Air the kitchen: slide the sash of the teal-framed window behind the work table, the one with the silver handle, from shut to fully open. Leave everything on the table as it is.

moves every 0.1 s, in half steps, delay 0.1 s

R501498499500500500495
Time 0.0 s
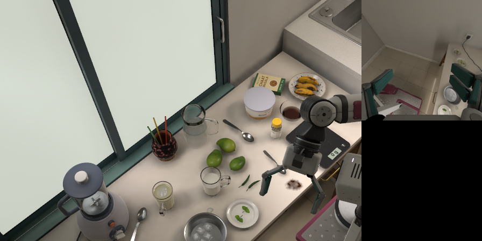C553 R538776383468567434411502545120e642755436

R498500510500502500500
R495502527500506500490
R489506549500512500500
R484510567499516499494
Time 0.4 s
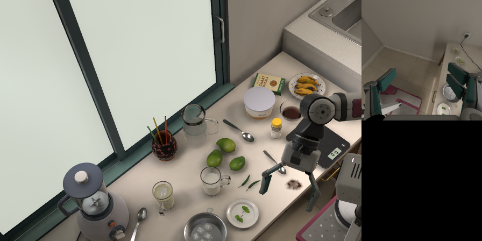C553 R536777387466567435412502548110e642755436

R482510583499520499500
R480512596500522497494
R481514600500524497500
R483514601500524500494e503500500
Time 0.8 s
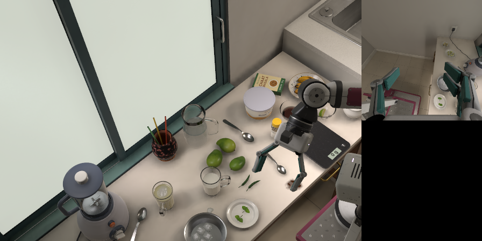C553 R531780407457567440421504561098e644755435

R487512600500524500500e501500501
R488512602501526499494e494498497
R488512604501526499500
R490512600500526500495
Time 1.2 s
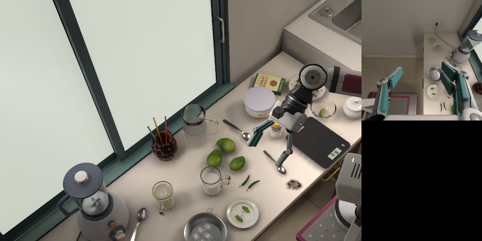C553 R528783429447567449434505575087e644755434

R493512603500526500500
R497510602500526500494
R497510602500526500500
R498510603500528500494
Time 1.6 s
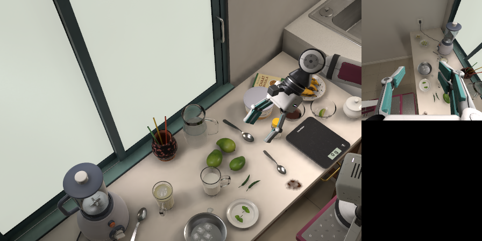C553 R526786453438567459450505586077e640754433

R500508605501528501500e479496504
R501508606501528501495e476496506
R501510600501528501500
R503510602501528501494
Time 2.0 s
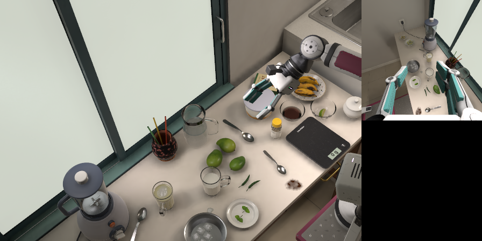C553 R525789476430566473468505595066e634753434

R504510601501528501500
R505510605503530503494
R505510605503530503500
R505510602503528503495
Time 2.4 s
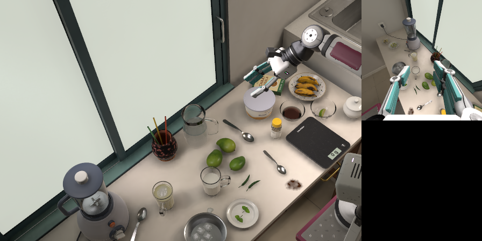C553 R526792499425565489490504599055e626751435

R505512602503530503500
R504512603504532504494
R504514603504532504500
R504514603504532504500
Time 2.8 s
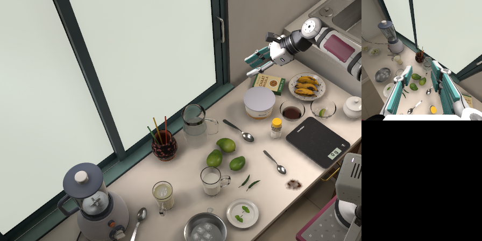C553 R526795522423564507512503599044e613751438

R502514605505532506500
R500516602504532507500
R500518602504534507500
R497520602507534507500e434518532
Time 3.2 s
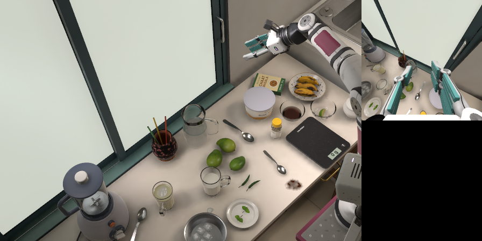C553 R526800546425560527535502594044e599753444

R493522600507534507500
R488526599507534507500
R489524593508532509500
R485522577507528507500
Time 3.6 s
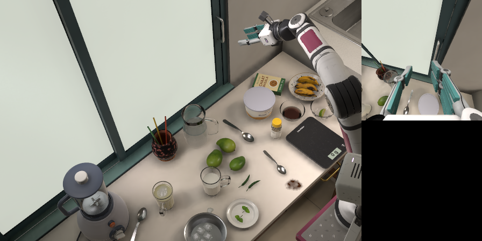C553 R524806568431555547557500582044e585758453

R484518565507526507500
R486514549505520506500
R490510534504514504500
R494506520503508503500
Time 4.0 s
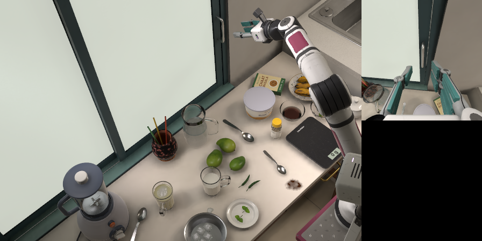C553 R521810582438551560570500572044e576763459

R497500508
R499496501501502501500
hold
hold
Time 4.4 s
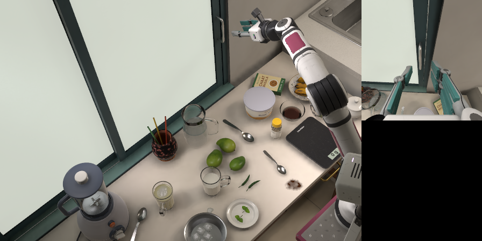C553 R521811584439549562572500570044e574765461

hold
hold
hold
R503492497
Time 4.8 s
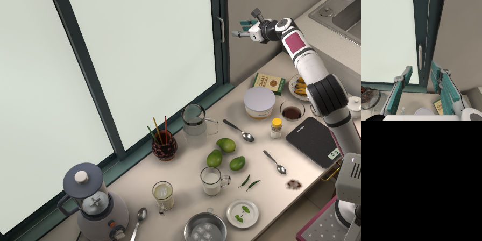C553 R520811584439549562572500570044e574765461

R504492496
hold
hold
R491504508
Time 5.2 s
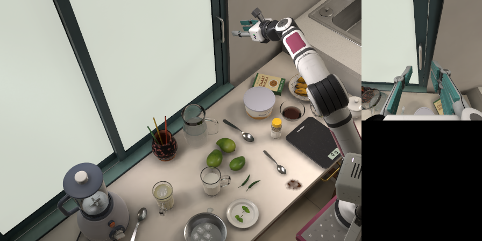C553 R521811584439549562572500570044e574764460

R481516518499500499500
R468528524497500497500
R461534529496500496500
R458540531496500496500e454544535
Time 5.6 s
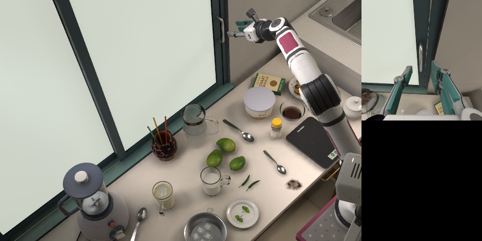C553 R515815588440551562572500570044e570768464

R461536531497500497500
R464530529497500497500
R472524526
R482514519
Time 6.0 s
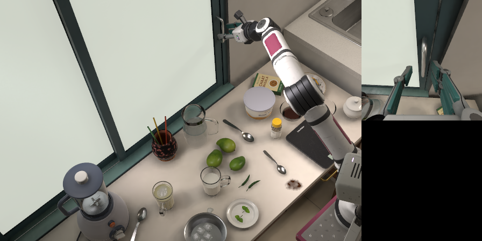C553 R506824595442555560572500570044e561778472

R487510515500500500500
R493504510
R497502506
hold
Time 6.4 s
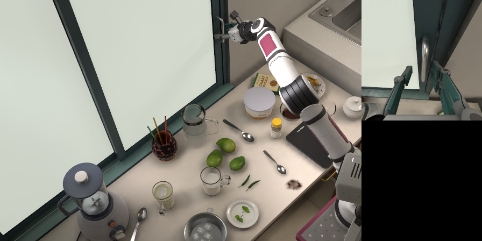C553 R504827598442555560572500570044e559782476

hold
hold
R501496499500500500460
R501496499500500500460
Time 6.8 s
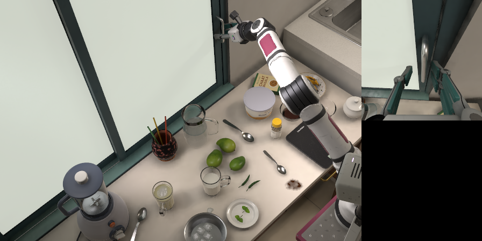C553 R503827599442555560572500570044e559782477

R501496499500500500460
R501494499500500500469
hold
hold
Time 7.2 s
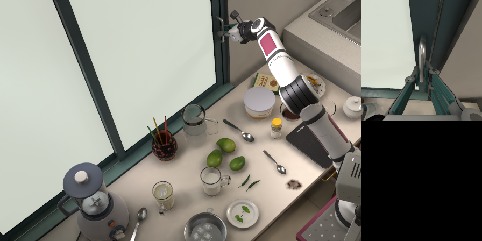C553 R504827599442556560572500569009e559783477

hold
hold
R486494485
R475494474501498501500
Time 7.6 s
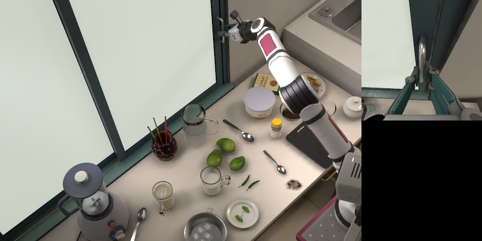C553 R504827599443556560572500569009e559783477

R453494456501494501500
R437494441500490500500
R420494427499488501500e479494460
R411494419499488501500e472498452
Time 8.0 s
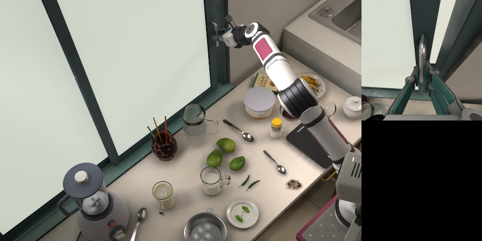C553 R496827592441555559571499571009e557781473

R404494415499488501500
R405494416500488500500
R408494419500488500500
R408494419500488500500
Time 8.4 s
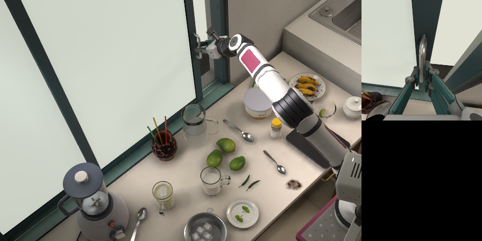C553 R479827576438555555566500575009e552781463

R406494418500488500500
R406494418500486500500
R406494418501486501500e470516465
R408494419501488501500
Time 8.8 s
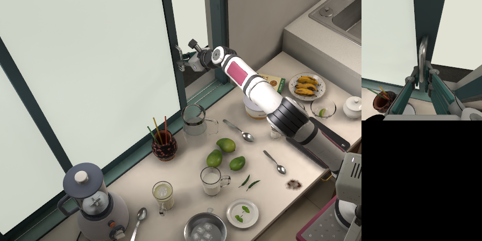C553 R461827561434556551561500579009e547782456

R408494419500490500500
R408494419500488500500
R408494419501488501500
R409494421501488501500
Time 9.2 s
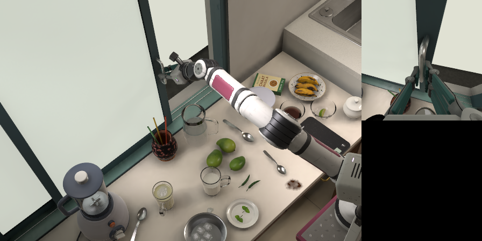C553 R444827545431556546556500583009e541786449

R417494427501490501500
R424494434501490501500
R434494441501492501500
R443494452501492501500
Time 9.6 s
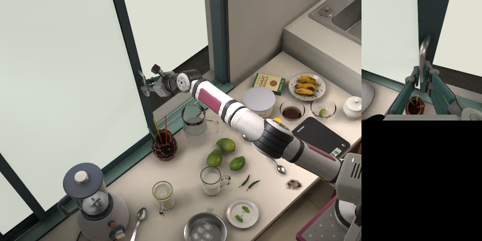C553 R428827532429556542551500586009e536792445

R455494460
R464494468501496501500
R468494472501496501500
R474494475
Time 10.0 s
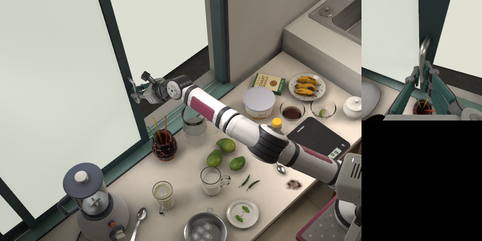C553 R421827525428556541549500587009e532797443

R475494477
R471494472
R471494472
hold
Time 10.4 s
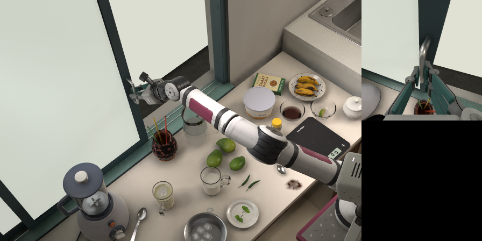C553 R420827525428556542550500587009e531798443

hold
hold
R488494481501494501535e496504496
R498494489501494501540
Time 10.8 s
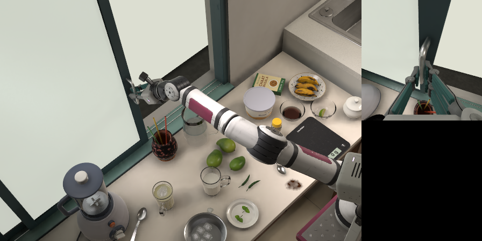C553 R419827525428556541550500587009e531799444

R503496494500496500540
R510496505500500500539
hold
R505494506
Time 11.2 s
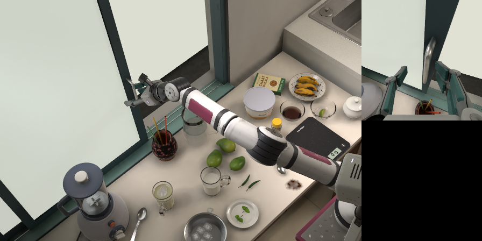C553 R419827523427555540548500588071e531798442

R503494500
R503494497500500500530
R510490493
R519486491500500500537
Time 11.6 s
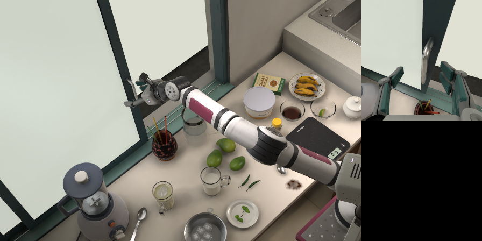C553 R419827524427555540548500588093e531798443

R529476484499498499500
R540468479497498497500
R553458472496496493500
R560454468495494489500
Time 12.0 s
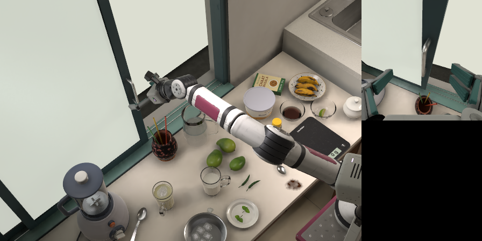C553 R426822520427557539547500588120e536791438

R565450467492492486500
R562452467491492484500
R552460473492494486500
R546466476493494487500
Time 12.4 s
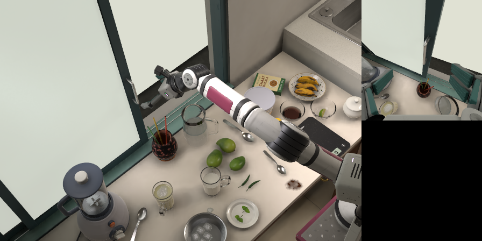C553 R439812513431566531542500591120e544780434

R534476484495496491500
R522482491497498494500
R510490493497498497500
hold
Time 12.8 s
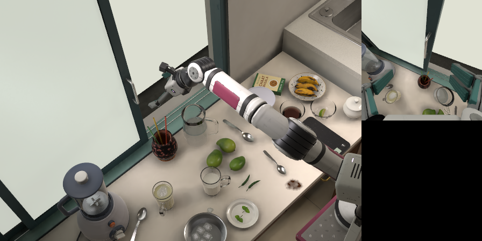C553 R445808510434570527539501592120e548776433

hold
R503496500
hold
hold
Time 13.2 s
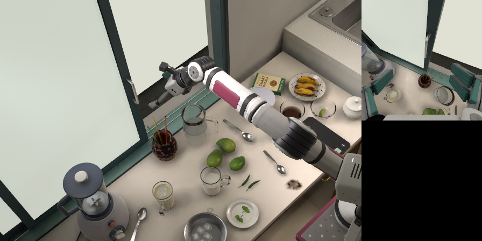C553 R445808510434571527539501592120e549776433

hold
R504496502
hold
hold
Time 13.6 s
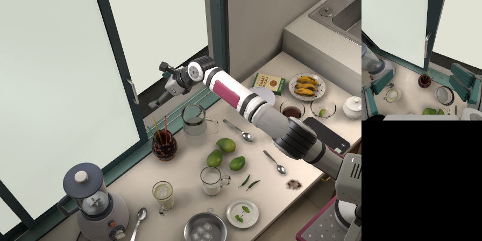C553 R445808510434571527539501592120e549776434

hold
hold
hold
hold
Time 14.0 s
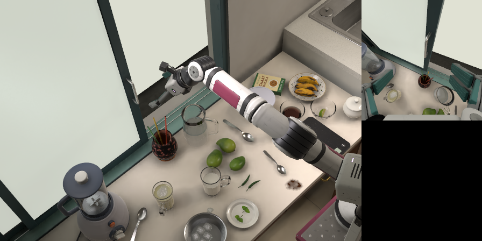C553 R445808510434571527539501592120e549776434

hold
hold
hold
hold
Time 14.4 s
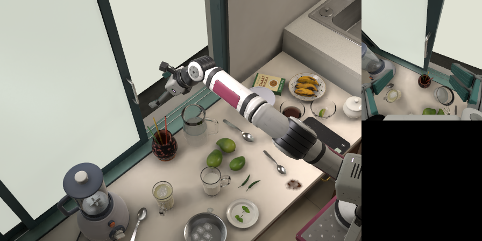C553 R445808510434571527539501592120e549776434

hold
hold
hold
hold
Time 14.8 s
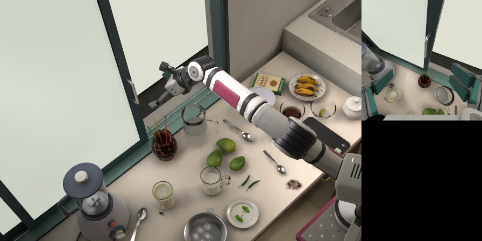C553 R445808510434571527539501592120e549776434

hold
hold
hold
hold
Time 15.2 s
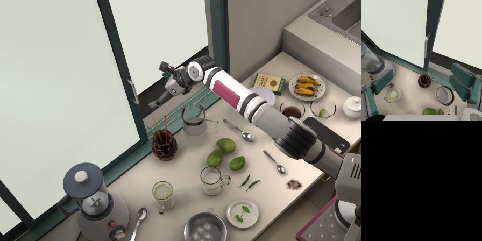C553 R445808510434571527539501592120e549776434

done
